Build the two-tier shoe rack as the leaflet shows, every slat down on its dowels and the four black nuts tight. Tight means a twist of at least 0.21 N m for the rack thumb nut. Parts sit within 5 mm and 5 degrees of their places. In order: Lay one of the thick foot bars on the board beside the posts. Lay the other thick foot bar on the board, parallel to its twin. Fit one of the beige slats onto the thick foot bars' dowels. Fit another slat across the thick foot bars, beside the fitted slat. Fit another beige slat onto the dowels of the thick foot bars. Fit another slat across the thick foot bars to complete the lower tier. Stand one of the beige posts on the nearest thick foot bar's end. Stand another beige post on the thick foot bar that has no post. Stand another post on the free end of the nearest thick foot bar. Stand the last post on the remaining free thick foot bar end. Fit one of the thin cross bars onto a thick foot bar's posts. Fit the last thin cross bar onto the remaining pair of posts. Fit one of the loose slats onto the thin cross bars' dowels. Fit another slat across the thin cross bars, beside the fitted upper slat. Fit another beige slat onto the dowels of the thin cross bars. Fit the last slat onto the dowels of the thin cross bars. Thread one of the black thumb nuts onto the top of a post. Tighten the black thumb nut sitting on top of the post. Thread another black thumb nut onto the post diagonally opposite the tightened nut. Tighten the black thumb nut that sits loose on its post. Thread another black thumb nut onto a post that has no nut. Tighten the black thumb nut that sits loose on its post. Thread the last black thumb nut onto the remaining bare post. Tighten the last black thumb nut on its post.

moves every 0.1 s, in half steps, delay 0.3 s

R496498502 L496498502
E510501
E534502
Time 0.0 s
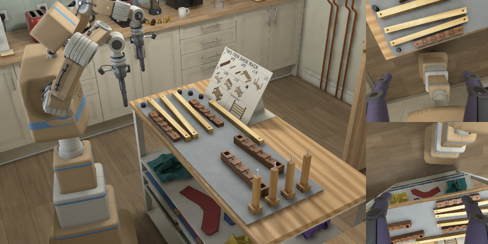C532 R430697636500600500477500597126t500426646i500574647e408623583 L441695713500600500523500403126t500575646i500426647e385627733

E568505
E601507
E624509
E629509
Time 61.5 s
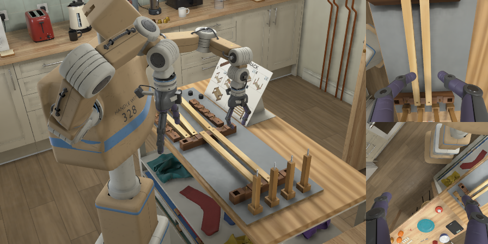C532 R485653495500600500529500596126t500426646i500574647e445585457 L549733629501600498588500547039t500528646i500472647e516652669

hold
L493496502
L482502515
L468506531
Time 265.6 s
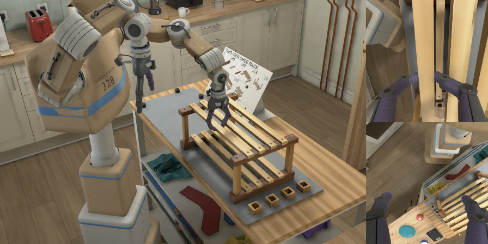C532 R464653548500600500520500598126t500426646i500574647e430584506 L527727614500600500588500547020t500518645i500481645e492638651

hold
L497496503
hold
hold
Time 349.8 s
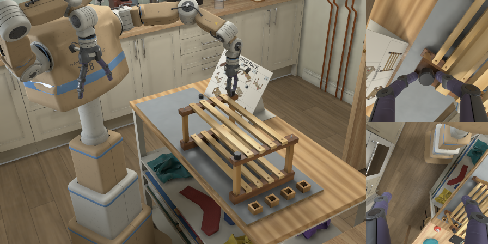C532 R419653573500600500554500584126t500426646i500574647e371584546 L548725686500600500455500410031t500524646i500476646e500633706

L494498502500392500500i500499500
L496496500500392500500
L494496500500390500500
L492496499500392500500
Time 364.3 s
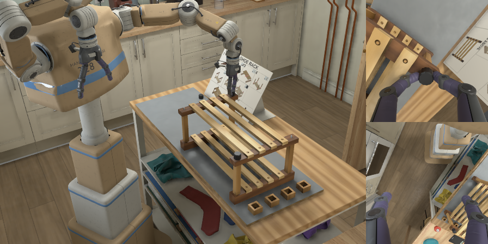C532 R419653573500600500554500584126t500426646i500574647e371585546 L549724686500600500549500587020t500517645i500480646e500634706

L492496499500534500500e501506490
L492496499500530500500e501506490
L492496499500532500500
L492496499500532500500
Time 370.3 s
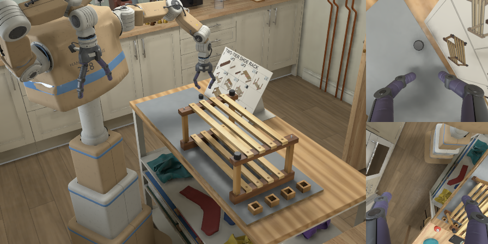C532 R419653573500600500554500584126t500426646i500574647e371585546 L518758766499600500600501496040t500529646i500472646e479647761

L494500506
hold
hold
hold
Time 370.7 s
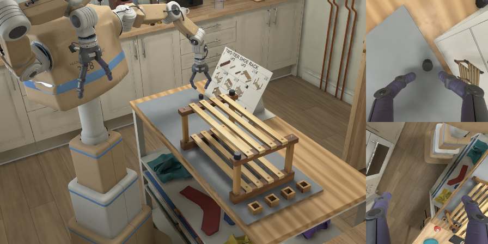C532 R419653573500600500554500584126t500426646i500574647e371584545 L514763776500600500600500497040t500529646i500472646e477651761

hold
L498496498
L500498498
hold
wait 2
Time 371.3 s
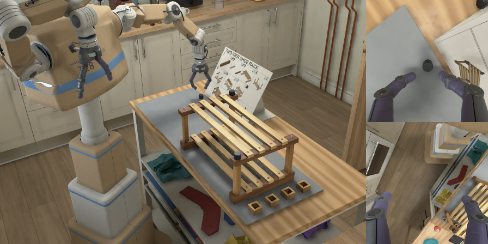C532 R419653573500600500554500584126t500426646i500574647e371584545 L514763776499600500600501497040t500529646i500472646e477651761

L496510500
L496526500
L498542498
L498548498
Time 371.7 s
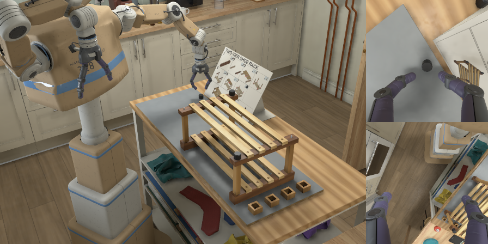C532 R419653573500600500554500584126t500426646i500574647e371584545 L514764776500600500600500497040t500529646i500472646e478651761

L496542500500500498500
L496530500
L496512500
hold
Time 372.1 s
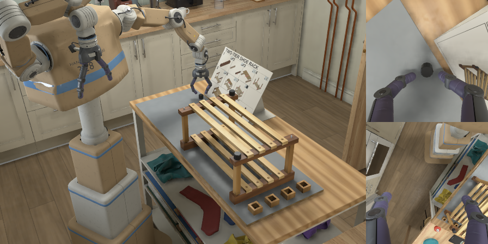C532 R419653573500600500554500584126t500426646i500574647e371584545 L514772776499600500600501497040t500529646i500472646e480659756

hold
hold
Lt500496500i500504500
hold
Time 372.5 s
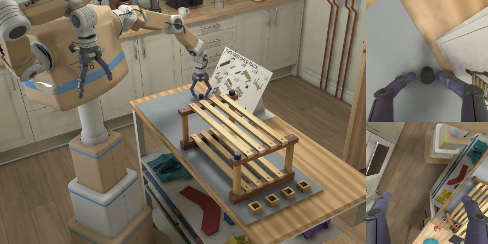C532 R419653573500600500554500584126t500426646i500574647e371584545 L514776776500600500600500497040t500529646i500472646e479663754

Lt500496500i500504500
Lt500496500i500504500
Lt500496500i500504500
Lt500496500i500504500
Lt500496500i500504500
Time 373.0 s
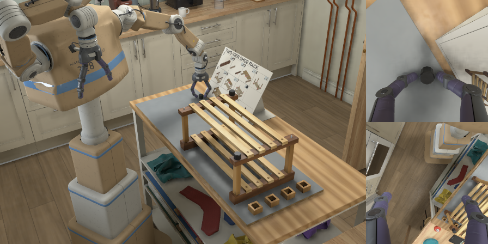C532 R419653573500600500554500584126t500426646i500574647e372584545 L514776776500600500600500497033t500525646i500475646e479663754

Lt500496500i500504500
Lt500495499i500507498
Lt500483493i500526489
Lt500472485i500541476
Lt500469482i500544471
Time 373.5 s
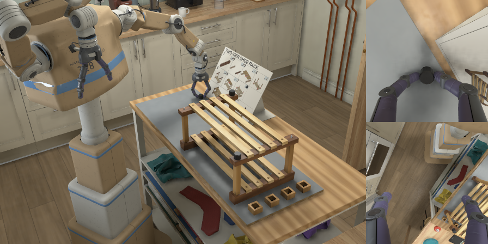C532 R419653573500600500554500584126t500426646i500574647e371584545 L514776776500600500600500497024t500520646i500479647e479663754

L498490498t500468482i500544471
L498478496500498500500t500469483
L503462488500490500500i500545471
L508446470500476500500
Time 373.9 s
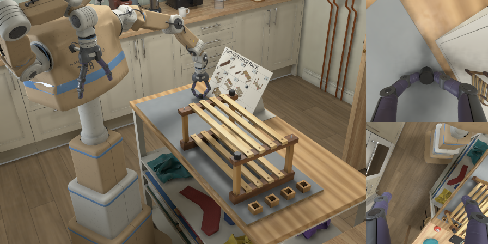C532 R419653573500600500554500584126t500426646i500574647e371584545 L514776776500600500600500497020t500518645i500481646e479663754

L515438449500458500500
L525436429500440500500
L529438418500430502500
L532438414498426502500
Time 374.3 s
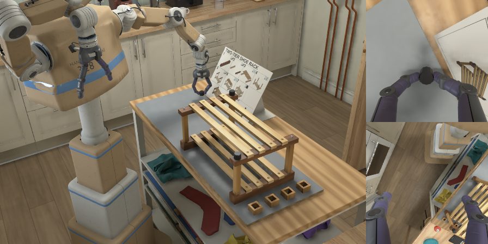C532 R419653573500600500554500584126t500426646i500574647e371584545 L516768772500600500600500510020t500517645i500481646e480656758

L532440414500424502500
L530442416500426502500
L530440414500426500500
L532438412500426500500
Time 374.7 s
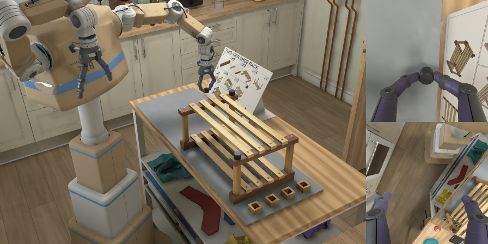C532 R419653573500600500554500584126t500426646i500574647e372584545 L522756755500600500582500557020t500517645i500481646e480649759

L532438414500426500500
L532440416500426502500e535488448
L532440414498424502500e538488442
L532440414500426500500e538484436
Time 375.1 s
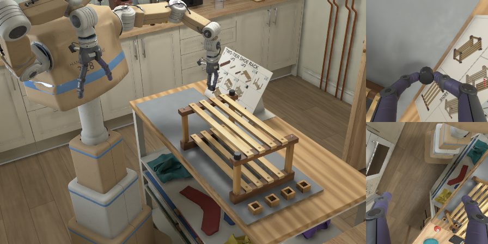C532 R419653573500600500554500584126t500426646i500574647e372584545 L530744737500600500542499591020t500517645i500481646e485647754

L528442416500426500500e539474432
L530440416500426500500e539464422
L530438416500426500500e532460416
L530440416500426500500e528460408
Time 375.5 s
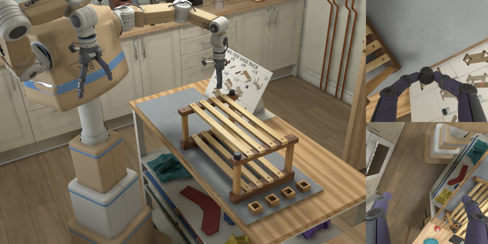C532 R419653573500600500554500584126t500426646i500574647e371584545 L536733722500600500495500600020t500517645i500481646e492644744

L529444418500428500500e523462401
L530448416500426500500e517470387
L525462429502438500500e511482392
L518474445500452498500e500492410
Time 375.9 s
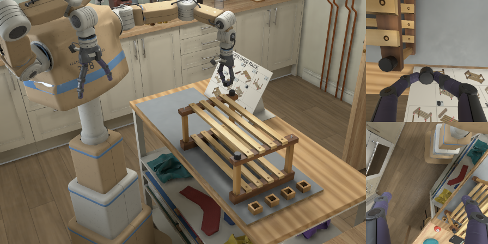C532 R419653573500600500554500584126t500426646i500574647e372584545 L544720702500600500439500579020t500517645i500481646e498636728

L510486467500470498500e498502436
hold
hold
hold
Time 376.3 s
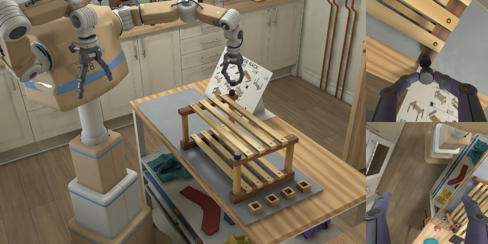C532 R419653573500600500554500584126t500426646i500574647e372584545 L550713688500600500412500548020t500517645i500481646e500631708

hold
hold
hold
L490496499
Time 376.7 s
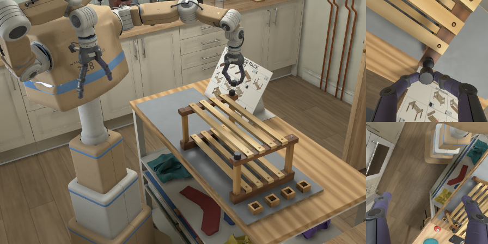C532 R419653573500600500554500584126t500426646i500574647e371584545 L550713687500600500411500546020t500517645i500481646e500631705

L490496501
hold
hold
hold
hold
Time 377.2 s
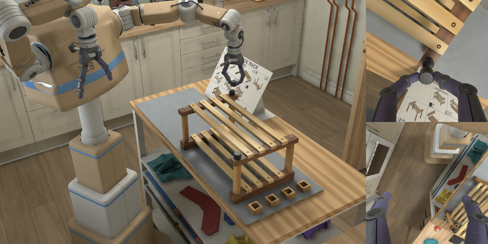C532 R419653573500600500554500584126t500426646i500574647e371584545 L550713687500600500411500546020t500517645i500481646e500631706

B502499500
B506497499
B511495499
B515492498
B520490498
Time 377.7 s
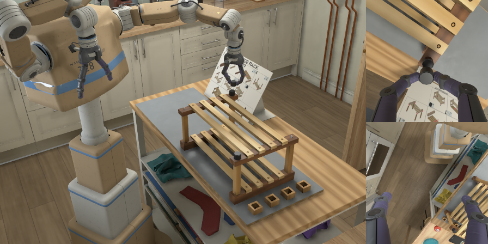C532 R419652573500600500554500584126t500426646i500574647e372584545 L550713687500600500411500546020t500517645i500481646e500631706

B524488497
B527487497
B530485497
Lt500470484i500545470 B534483496
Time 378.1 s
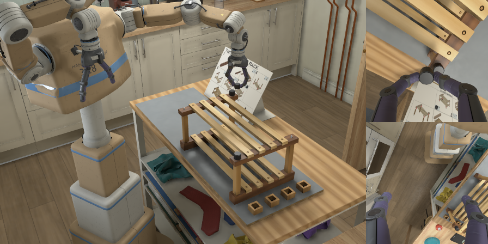C532 R422653567500600500554500584126t500426646i500574647e375584539 L554713681500600500412500547020t500517645i500481646e504631699

B537481496
B539480496
B541480495
B542479495
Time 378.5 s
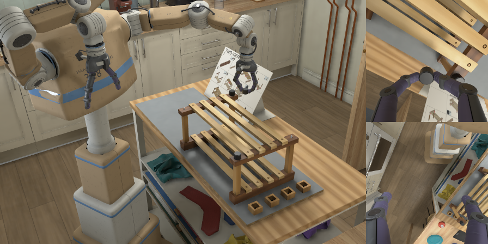C532 R430653553500600500555500584126t500426646i500574647e381584527 L562713665500600500412500548020t500518645i500481646e512631686

B543478495
B544478495
L492496500 B544479495
B542479496
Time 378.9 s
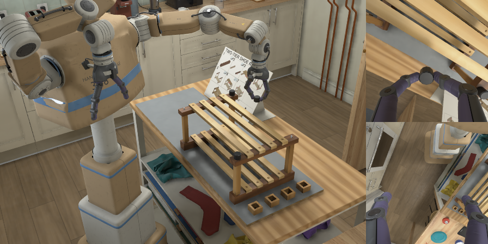C532 R439653535500600500556500583126t500426646i500574647e389584511 L573713646500600500413500549020t500518645i500481646e522631668

B541479496
B539480495
B537482495
B536483496
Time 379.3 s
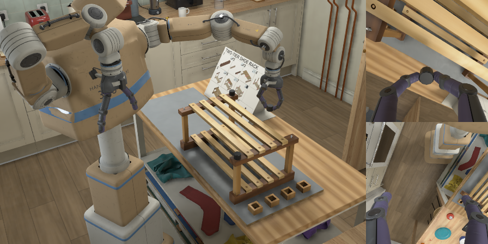C532 R447653517500600500557500582126t500426646i500574647e397584494 L583713626500600500413500550020t500518645i500481646e533631649

B532484497
B528486497
B525487497
B521489498
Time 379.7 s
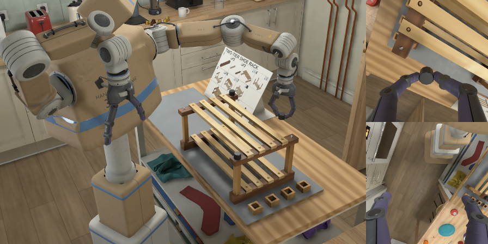C532 R454653501500600500558500581126t500426646i500574647e404584478 L592713608500600500414500551020t500518645i500481646e542631632

B517491498
B512494498
B508497499
hold
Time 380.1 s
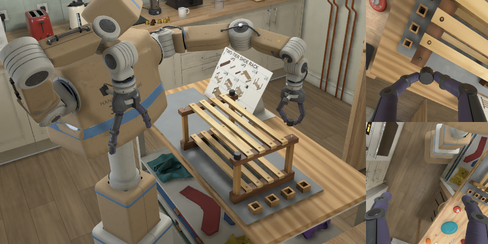C532 R459653491500600500559500581126t500426646i500574647e409584468 L597713597500600500414500552020t500518645i500481646e548631621

hold
hold
hold
hold
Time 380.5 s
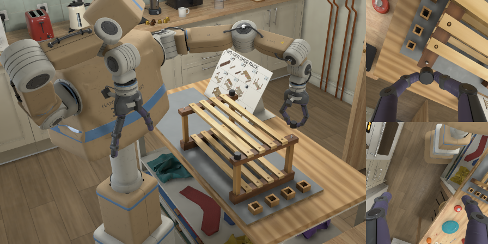C532 R460653488500600500559500581126t500426646i500574647e411584464 L599713594500600500415500552020t500518645i500481646e550631617

hold
hold
hold
hold
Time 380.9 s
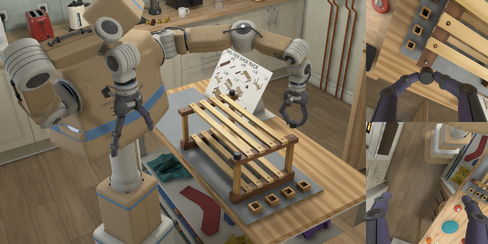C532 R460653489500600500559500581126t500426646i500574647e411584464 L598713594500600500415500552020t500518645i500481646e550631616

L492498500
L492504498
L492508498
L492508498
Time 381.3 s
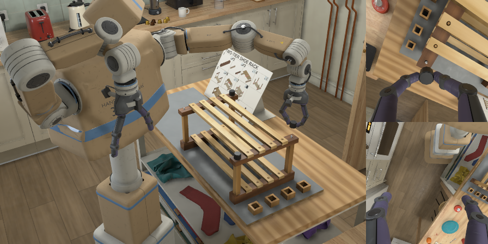C532 R460653489500600500559500581126t500426646i500574647e411584464 L598713594500600500415500552020t500518645i500481646e550631616

L492508498
L492508498
L492508498
L492506498
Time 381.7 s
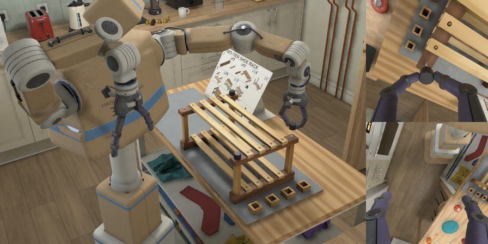C532 R460653489500600500559500581126t500426646i500574647e411584464 L598715594500600500415500552020t500518645i500481646e550632616

L492508496
L492508496
L492508498
L492508500
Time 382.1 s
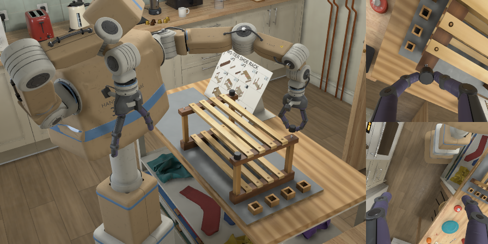C532 R460653489500600500559500581126t500426646i500574647e411584464 L598717593500600500415500552020t500518645i500481646e550633616

L494508500
L494506500
L494506500
L494506502
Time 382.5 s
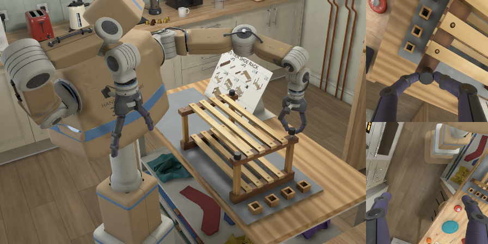C532 R460653489500600500559500581126t500426646i500574647e411584464 L597720593500600500415500552020t500518645i500481646e550635616

L494506502
L494504502
L494502500
L494502500
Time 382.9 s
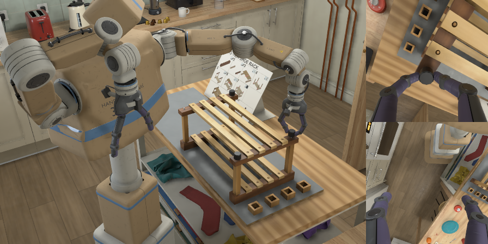C532 R460653489500600500559500581126t500426646i500574647e411584464 L597722593500600500415500552020t500518645i500481646e550636615

L494502500
hold
L494500502
hold
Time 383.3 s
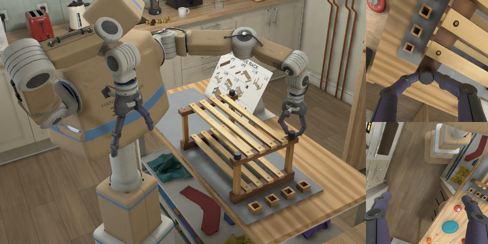C532 R460653489500600500559500581126t500426646i500574647e411584464 L597723593500600500415500552020t500518645i500481646e550637615

hold
L494500500500544500500
L494500500500588500500
L494500502500608500500
L494500502500608500500
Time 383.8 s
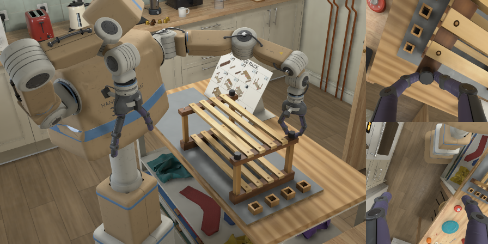C532 R460653489500600500559500581126t500426646i500574647e411584464 L598724593500600500416500554019t500518645i500481646e550637615

L496500500502608500500e498500484
L496500500502610500500e498508482
L494500500500610500500
L494500500500610500500e500508492
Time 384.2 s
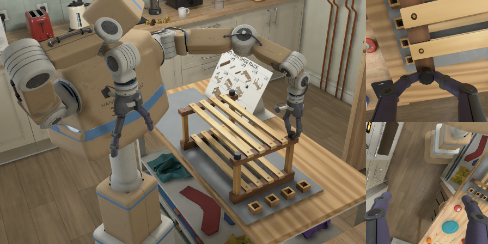C532 R460653489500600500559500581126t500426646i500574647e411584464 L598724593500600500476500597019t500518645i500481646e550635616

L494500500500610500500
L494500500500610500500e498508490
L494500500500610500500
L494500500500608500500e498506490
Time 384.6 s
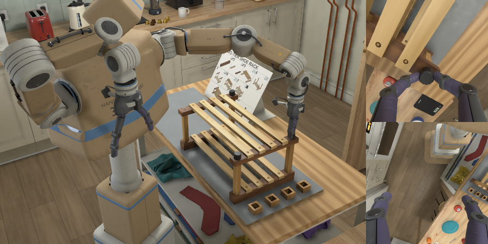C532 R460653489500600500559500581126t500426646i500574647e411584464 L598724592500600500552500585019t500518645i500481645e550635615

L492500500500610500500e496510490
L492500500500610500500e502506492
L492500500500608500500e500504492
L492500500500608498500e500506496
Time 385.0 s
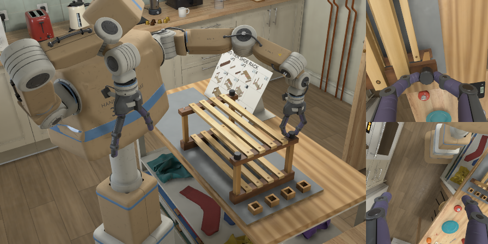C532 R460653489500600500559500581126t500426646i500574647e411584465 L598724592500600500597500524019t500518645i500481645e550635615

L492500500500610498500e500508496
L492500500500612500500e502500494
L492500502500608500500e498504494
L492500502500610500500e502504496
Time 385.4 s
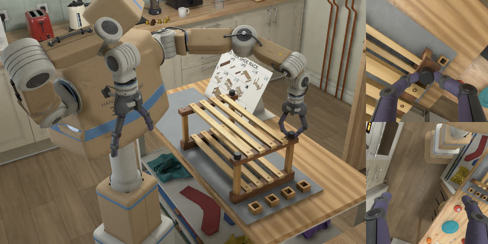C532 R460652489500600500559500581126t500426646i500574647e411584464 L597724592500600500586500448019t500518645i500481646e550635615

L492500502500608500500e500502496
L492500502500608500500e498508494
L494500502500608500500
L492500502500602500500
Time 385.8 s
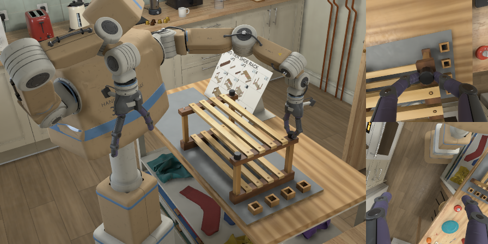C532 R460653489500600500559500581126t500426646i500574647e411584464 L597724592500600500524500403019t500518645i500481645e550635615

L492500502500564500500
L494500502500526500500
hold
hold
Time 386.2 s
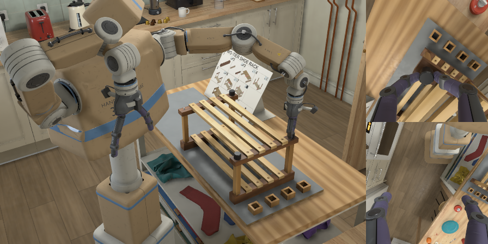C532 R460653489500600500559500581126t500426646i500574647e411584464 L597724592500600500453500412019t500518645i500481645e550634616

L496496500500500500500
hold
hold
hold
Lt500474487i500540476
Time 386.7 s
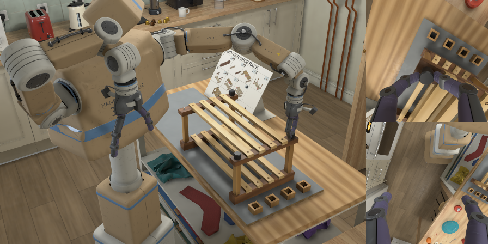C532 R460653489500600500559500581126t500426646i500574647e411584464 L597724592500600500448500415019t500518645i500481645e550633616

Lt500489496i500519493
Lt500501500i500500501
Lt500503500i500498500
Lt500504500i500496500
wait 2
Lt500501500
L494496502500496500500t500502500i500498500
